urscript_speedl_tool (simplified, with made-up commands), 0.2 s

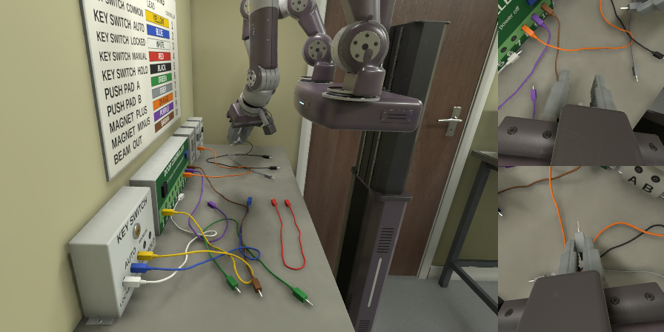R -25 292 1026, -41 81 -43, -69 2 72, 11. L -27 228 823, -28 81 51, 87 -2 50, 31. Base. Camera 419, 1 36 93, 100 -4 0

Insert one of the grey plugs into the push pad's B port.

right: speedl(in_tool([0.049, 0.113, 0.036, -0.85, 0.01, 1.14]), a=5)
right: rq_move(255)
left: speedl(in_tool([0.000, 0.000, 0.000, 0.00, 0.00, 0.00]), a=5)
left: rq_move(171)
set_base([0.000, 0.000, 0.00])
